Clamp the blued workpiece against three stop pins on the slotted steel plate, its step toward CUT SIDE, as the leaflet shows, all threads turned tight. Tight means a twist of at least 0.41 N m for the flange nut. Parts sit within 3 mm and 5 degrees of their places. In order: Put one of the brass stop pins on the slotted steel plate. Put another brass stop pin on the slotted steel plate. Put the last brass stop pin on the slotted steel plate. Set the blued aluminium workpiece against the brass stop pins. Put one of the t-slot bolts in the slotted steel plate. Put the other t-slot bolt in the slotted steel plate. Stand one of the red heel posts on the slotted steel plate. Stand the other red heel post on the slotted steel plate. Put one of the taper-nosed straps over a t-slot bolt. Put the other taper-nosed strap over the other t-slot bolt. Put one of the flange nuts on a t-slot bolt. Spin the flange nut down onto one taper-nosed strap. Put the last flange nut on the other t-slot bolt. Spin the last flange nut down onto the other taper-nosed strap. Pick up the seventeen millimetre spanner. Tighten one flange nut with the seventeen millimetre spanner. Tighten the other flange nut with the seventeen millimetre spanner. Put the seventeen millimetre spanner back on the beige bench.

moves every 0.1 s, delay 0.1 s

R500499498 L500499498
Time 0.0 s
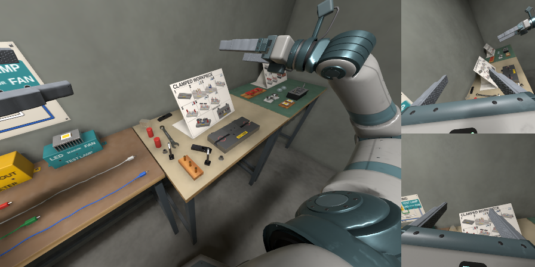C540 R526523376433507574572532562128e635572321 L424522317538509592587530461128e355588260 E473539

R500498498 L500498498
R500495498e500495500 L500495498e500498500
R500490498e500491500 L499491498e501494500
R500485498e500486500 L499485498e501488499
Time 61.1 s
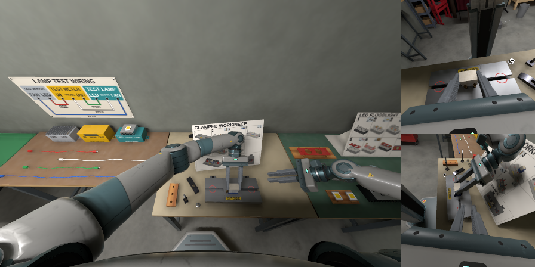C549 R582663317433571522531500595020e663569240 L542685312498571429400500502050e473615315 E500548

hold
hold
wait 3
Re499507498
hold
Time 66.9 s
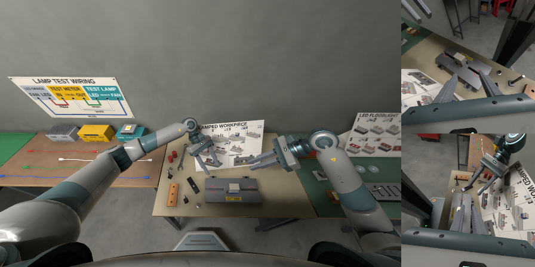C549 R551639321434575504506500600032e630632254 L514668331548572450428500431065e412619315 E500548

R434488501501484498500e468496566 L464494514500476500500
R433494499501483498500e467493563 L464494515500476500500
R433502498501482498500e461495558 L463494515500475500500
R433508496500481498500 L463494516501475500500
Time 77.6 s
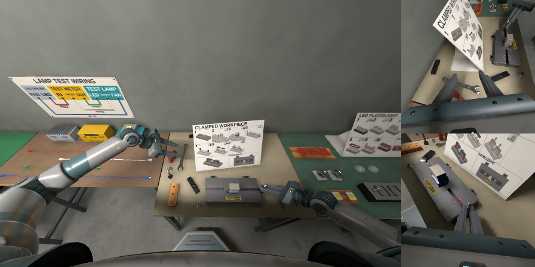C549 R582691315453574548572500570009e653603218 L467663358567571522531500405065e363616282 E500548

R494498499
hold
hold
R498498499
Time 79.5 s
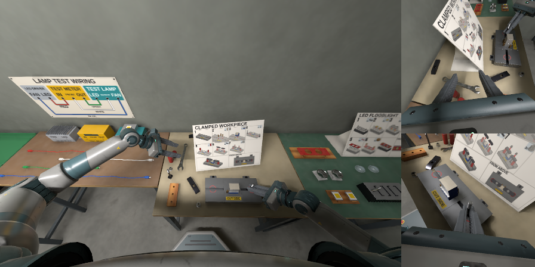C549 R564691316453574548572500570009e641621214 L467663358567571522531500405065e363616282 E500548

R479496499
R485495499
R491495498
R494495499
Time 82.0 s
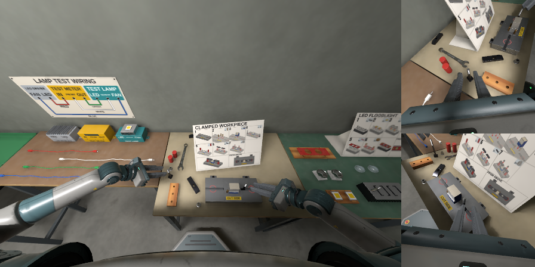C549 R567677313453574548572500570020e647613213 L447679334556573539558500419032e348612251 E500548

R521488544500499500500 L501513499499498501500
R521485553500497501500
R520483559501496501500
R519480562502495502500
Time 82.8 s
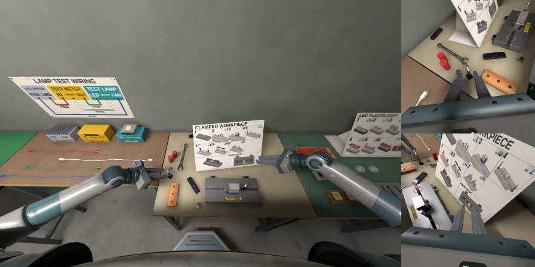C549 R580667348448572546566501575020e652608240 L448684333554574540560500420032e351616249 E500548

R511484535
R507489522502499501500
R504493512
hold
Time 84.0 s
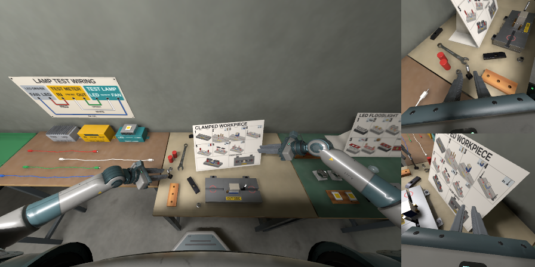C549 R584663360445570546564500577020e649610249 L447684333554574540560500420032e351616249 E500548

hold
hold
L505506503501501500500
L510513506
L513518508
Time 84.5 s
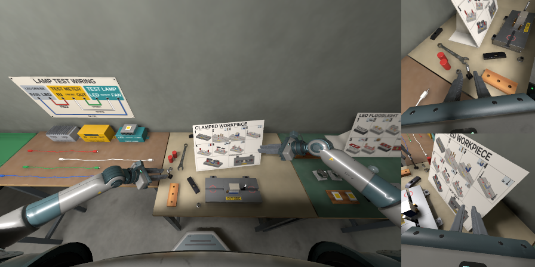C549 R584663360445570546564500577020e649610249 L448684334554574540560500420032e351616249 E500548

L512519508500501501500
L510516506
L508514505
R499499498 L506511503
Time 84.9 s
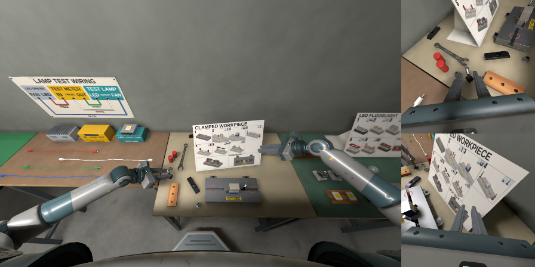C549 R584663360445570546564500577020e649610249 L452690336554574539559500419032e356622252 E500548

L504508502
L503505501
hold
hold
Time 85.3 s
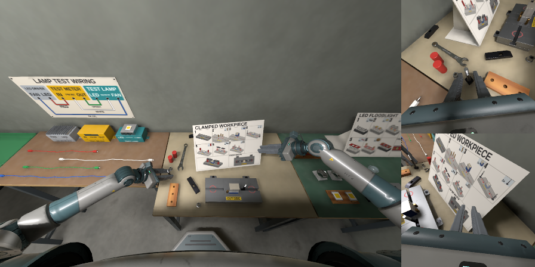C549 R584663360445570546564500577020e649610249 L454694338554574539559500419032e358625253 E500548

L499499499500500500468
L499499499
hold
hold
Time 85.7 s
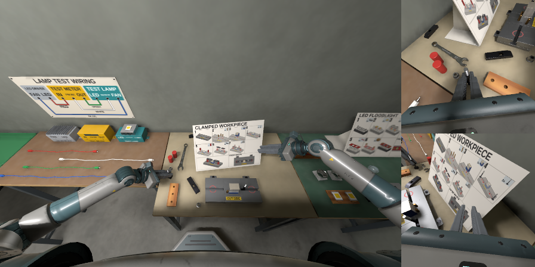C549 R584663360445570546564500577020e649610249 L454694338554575539559500419009e358625253 E500548

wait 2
L504490497501502500500e496494506
L510480494501506500500e495491510
L519476489500511500500e496490517
R500499499 L528477485500516499500
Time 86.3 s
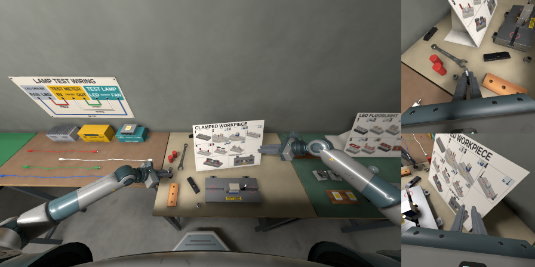C549 R584663360445570546564500577020e649610249 L455690337555574538556501417009e357624254 E500548

L534483482500520499500
L537488481500523499500
L537492481500524500500
L536495482500525500500
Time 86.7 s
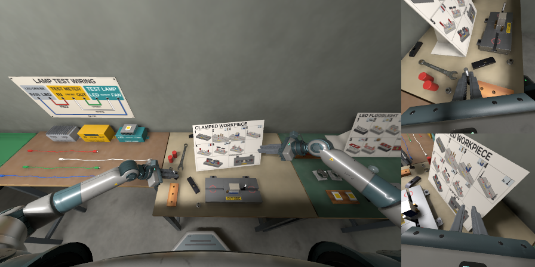C549 R584663360445570546564500577020e649610249 L466685331562574525536501407009e358622261 E500548

L534496483500525500500
L533497484500525500500
L531498485500524500500
L530499485500524500500
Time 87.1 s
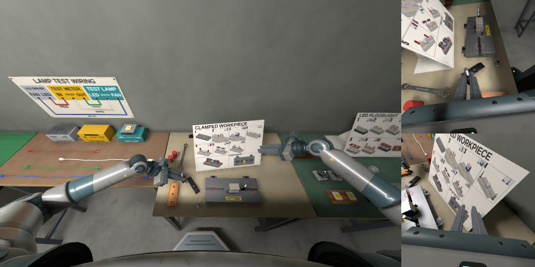C549 R584663360445570546564500577020e649610249 L478684326567574507509501400009e363623271 E500548

L529500484500524500500
L529500483500525500500
L530501483500525500500
L530502483500524500500
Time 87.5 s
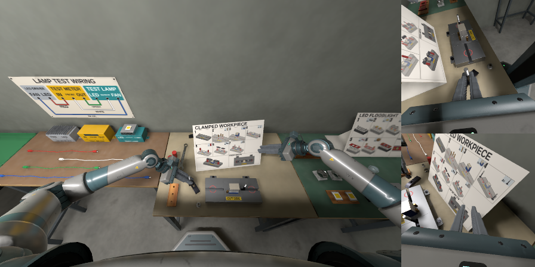C549 R584663360445570546564500577020e649610249 L488685321566574488481501402009e371625281 E500548

L529504483500522500500
L527506484500520500500
L525509487500517500500
L521511490500513500500
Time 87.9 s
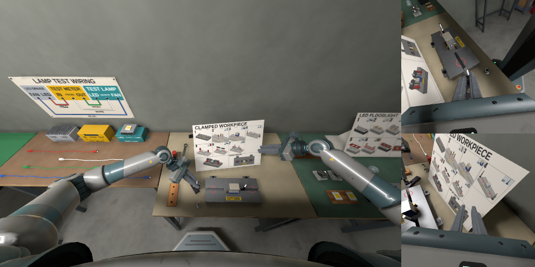C549 R584663360445570546564500577020e649610248 L497687316561574472457501410009e382627290 E500548

L514508494500508500500
L507504496
hold
hold
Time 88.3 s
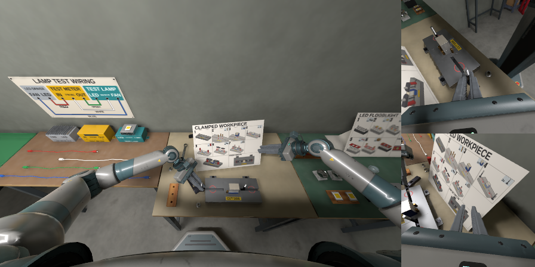C549 R584663359445570546564500577020e649610248 L502689314558574466449501414009e389629295 E500548

L499499499
hold
L500500499
L500501499
L500502499
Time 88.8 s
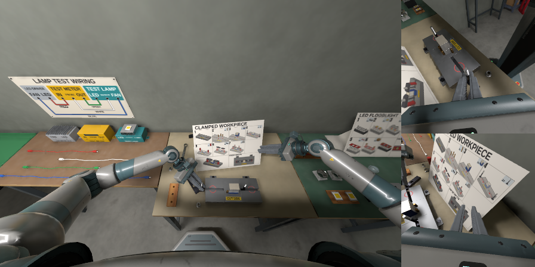C549 R584663359445570546564500577020e649610248 L502690314558574466449501414009e390629295 E500548

L501503499
L501502499500500501500
L502501499
L503500499
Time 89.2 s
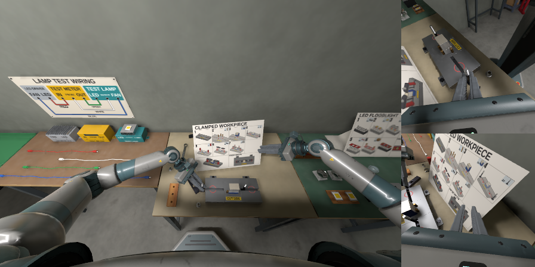C549 R584663360445570546564500577020e649610248 L503691314557575466449500414009e390630295 E500548

L503500499
L503499499
L503499499
hold
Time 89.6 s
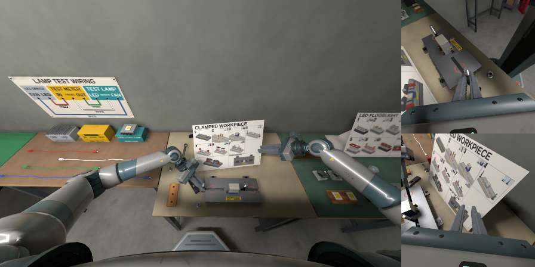C549 R584663360445570546564500577020e649610248 L504691314557575466449500414009e392630295 E500548

L501499499
hold
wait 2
L503499499500500499500
L508499500
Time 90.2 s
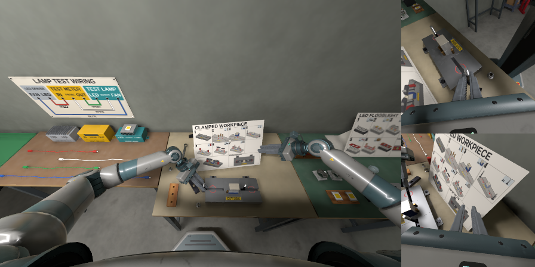C549 R584663360445570546564500577020e649610248 L505691314557575466449500414009e392630296 E500548

L514499499500501499500
L519499499
L522499499
L524498499
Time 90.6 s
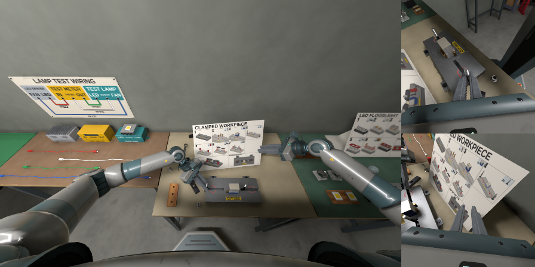C549 R584663360445570546564500577020e649610248 L509691314557574465448500414009e395631297 E500548

L524498499
L524498499
L524499499
L524499499
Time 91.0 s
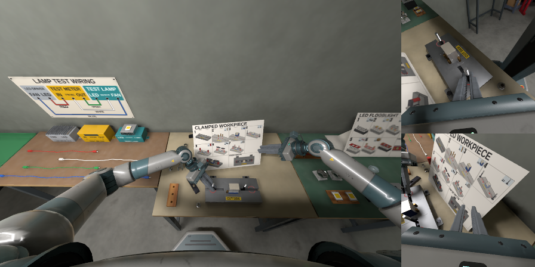C549 R584663359445570546564500577020e649610248 L518691314557574465448500415009e402633299 E500548

L524499499
L523498499
L518498499
L513499499
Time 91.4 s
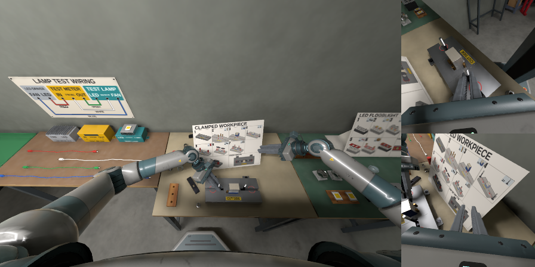C549 R583663360445570546564500577020e649610248 L526691314557574465448500415009e409634301 E500548

L507499499
L504499499
hold
hold
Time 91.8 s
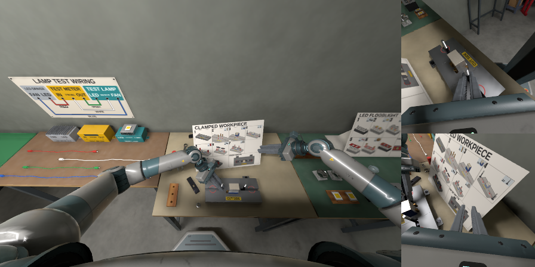C549 R583663359445570546564500577020e649610248 L528691314557574465448500415009e412634302 E500548

hold
L500499499500500500511
hold
L499499499
hold
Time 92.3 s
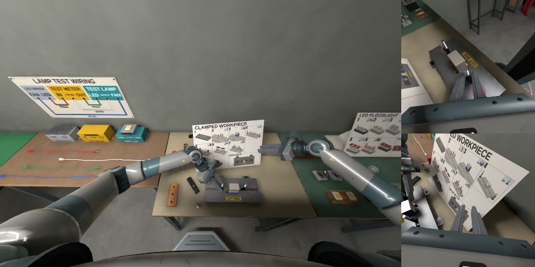C549 R583663360445570546564500577020e649610248 L529691314557574465448500415020e413634302 E500548

L498498499
L493490502
L488481505
L484474508
L483472509
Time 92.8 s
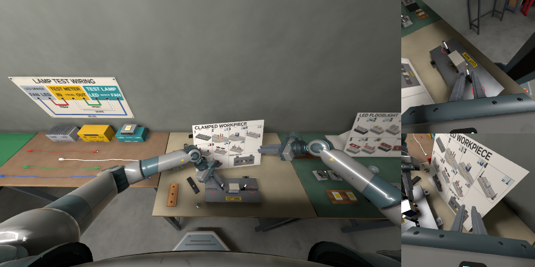C549 R583663359445570546564500577020e649610248 L527688314557574465448500414020e411633302 E500548

L482473511500498500500
L482476513500496500500
L478481518500493499500
L473486521499490499500
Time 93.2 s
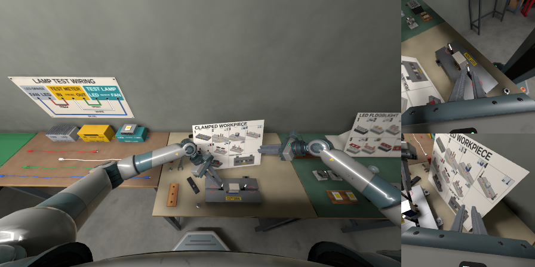C549 R583663359445570546564500577020e649610248 L522680318558575467450500413020e406629305 E500548

L466490525499485499500
L461493528499482499500
L456495529500479499500
L455497530500478499500
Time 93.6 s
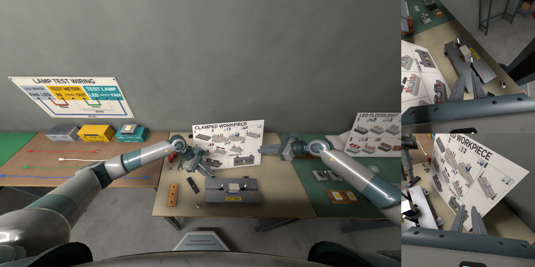C549 R583663359445570546564500577020e649610248 L512676326563574475463500407020e395627302 E500548

L455498528500477499500
L455500528500477499532
L456500527500477499500
L456501527500477499500
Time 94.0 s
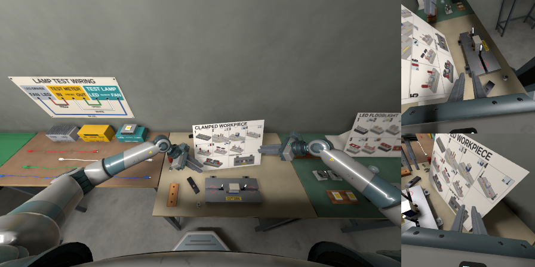C549 R584663359445570546564500577020e649610248 L498676336568573492488500401035e382625294 E500548

L457501527500477499500
L457502527500476499500
L457503527500476499500
L456504528501476499500
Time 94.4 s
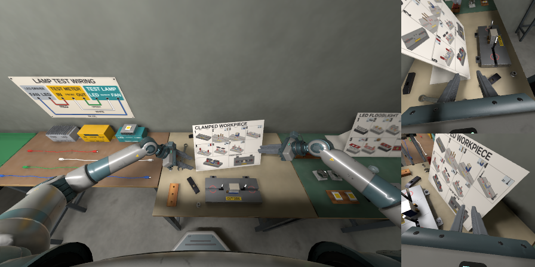C549 R584663360445570546564500577020e649610248 L484676346568573509514500401052e372623285 E500548

L456505528501477500500
L456506528501477500500
L455507529500477500500
L456510529500477500500
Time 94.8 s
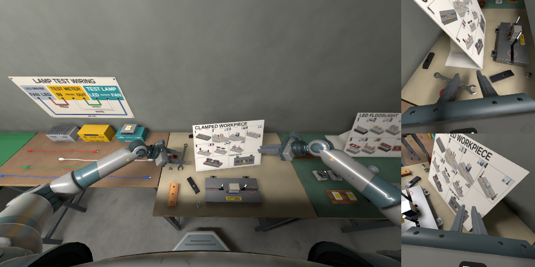C549 R584663360445570546564500577020e649610249 L470678355564572527540500408052e366622278 E500548

L459512528500479500500
L464513525501481500500
L473514520501484500500
L480514516501487500500
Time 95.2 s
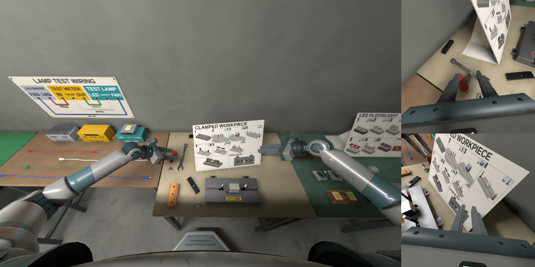C549 R584663360445570546564500577020e649610249 L456682365555572542561499421052e364623272 E500548

L489510509
L494505505500495500500
hold
hold
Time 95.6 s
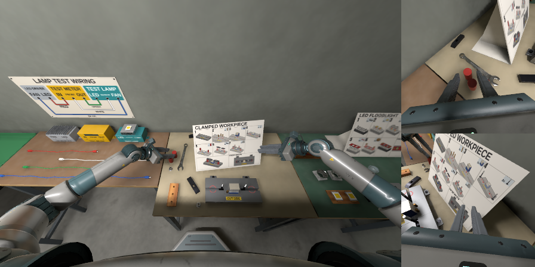C549 R584663360445570546564500577020e649610249 L451686369550572548569499428052e365626270 E500548

hold
L504506502501501501500
L508513506
L510518508
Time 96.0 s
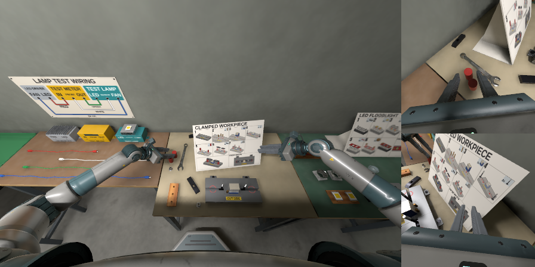C549 R584663360445570546564500577020e649610249 L451686370550572548570500429052e366627270 E500548

L510518509
L508515507
L507512506
L504510504
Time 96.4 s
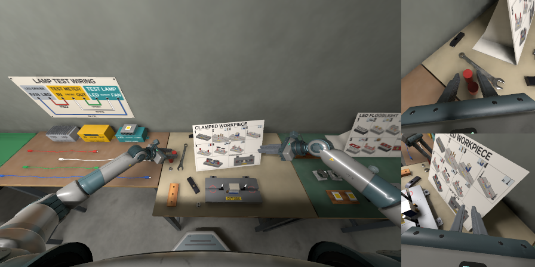C549 R584663360445570546564500577020e649610248 L455692373550572548569500428052e371630272 E500548

L504507503
L502505502
hold
hold
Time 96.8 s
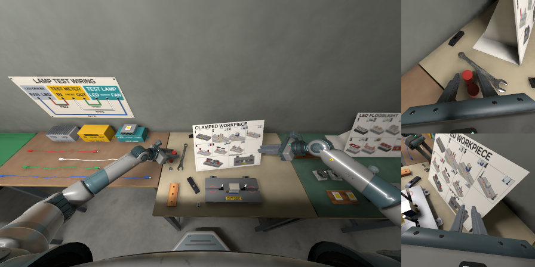C549 R584663360445570546564500577020e649610249 L456695374550572548569500428052e373631274 E500548

L500499499500500500460
L499499499500500500460
L499499499500500500463
hold
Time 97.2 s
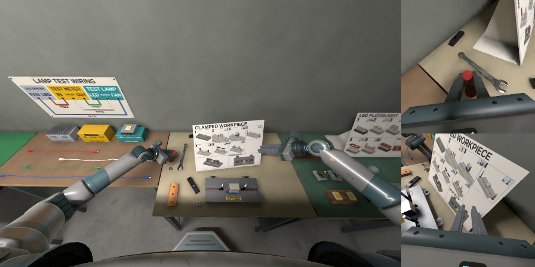C549 R584663360445570546564500577020e649610249 L456695374550572548570500428029e374632274 E500548

hold
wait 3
L501492499e498496504
L504484499
L510478497501501500500
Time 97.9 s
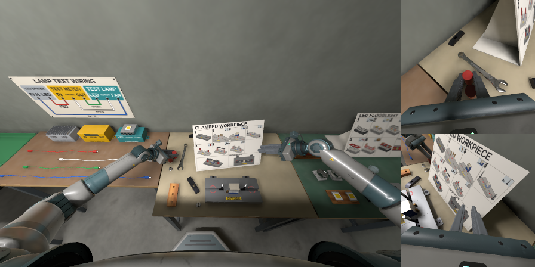C549 R584663360445570546564500577020e649610248 L457695374550572548570500428029e373631274 E500548

L515479493
L521481485501502500500
L527483478500502499500
L534485468500504500500
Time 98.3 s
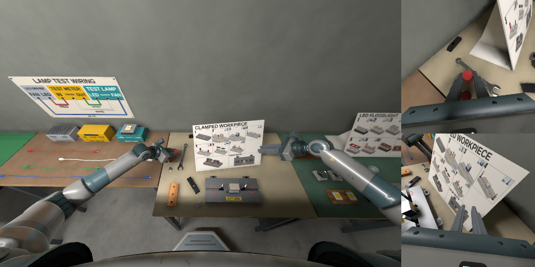C549 R584663359445570546564500577020e649610248 L462688372550572548569501427029e373631274 E500548

L539488460500507500500
L544490452500510500500
L546493446500513499500
L548494442500516499500
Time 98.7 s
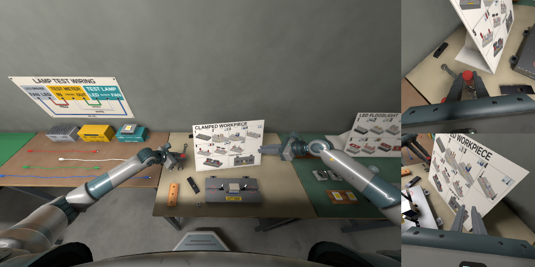C549 R584663359445570546564500577020e649610248 L475685359553572544563501422029e376634272 E500548

L549494441500518499500e507506501
L550494442500519499500e510506505
L550493443500519500500e514507508
L552493445500518500500e520510508
